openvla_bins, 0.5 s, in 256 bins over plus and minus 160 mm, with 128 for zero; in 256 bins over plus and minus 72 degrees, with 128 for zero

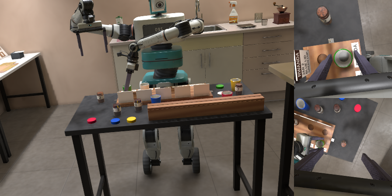R -299 -262 1642, 10 93 36, -98 16 -13, 128. L -126 -67 1796, -21 91 36, 1 -37 93, 74. Base. Camera 642, -10 -93 -36

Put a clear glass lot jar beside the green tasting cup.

128 128 128 128 128 128 255 181 97 101 128 129 126 147 128 128 128
